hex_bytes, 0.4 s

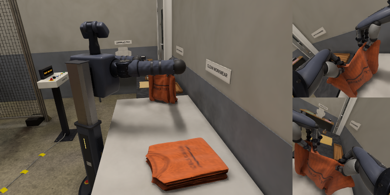R 175 401 1584, -16 92 36, 25 -31 92, 2, tips 19 34 125, 22 51 126, 8 50 127, -13 47 121, -28 49 110. L 58 401 1630, 36 93 6, -68 31 -67, 2, tips 12 -41 124, 23 -53 126, 4 -61 125, -12 -55 120, -27 -52 109. Base. Camera 1499, -2 36 93, 100 5 0

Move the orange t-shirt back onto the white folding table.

7E65728F68057E67FDFFF8008008008008008008008008008008008008008008008B2A5A936800800800FFA800800800800800800800800800800800800800800800800800800
